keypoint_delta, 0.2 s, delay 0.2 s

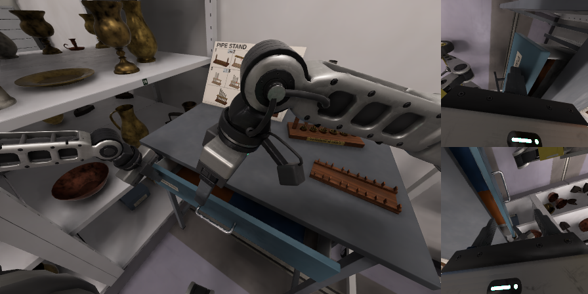R -11 247 188, -30 95 7, -52 -10 -85, 80. L -219 427 344, 27 93 25, 48 -35 81, 0. Base. Camera 1193, 0 64 77, 100 0 0

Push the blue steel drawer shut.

R500501502500499499500499499 L520509536515485523516490526
